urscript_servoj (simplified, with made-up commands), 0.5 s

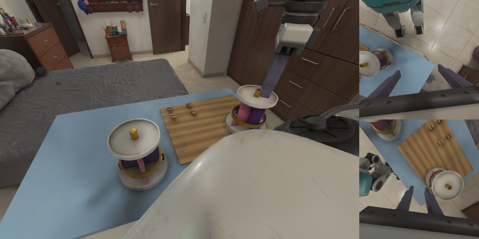R joints 60 138 -43 117 -59 102 -19, 152 -519 283, 0 0 -100, 20 -98 0, 38. L joints 126 23 -98 87 -57 98 -116, 432 88 316, 0 0 -100, 0 100 0, 128. Torso joints 306. Base. Head -52 42. Camera 121 -66 502, 46 -59 -67, -79 -61 0
right: servoj([1.0537, 2.4024, -0.7472, 2.0454, -1.0217, 1.7726, -0.3401])
right: rq_move(179)
left: servoj([2.2074, 0.4094, -1.7163, 1.5256, -0.9948, 1.7126, -2.0259])
left: rq_move(0)
set_torso([0.306])
set_base([0.000, 0.000, 0.0000])
set_head([-0.9086, 0.7321])

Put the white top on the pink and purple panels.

halt
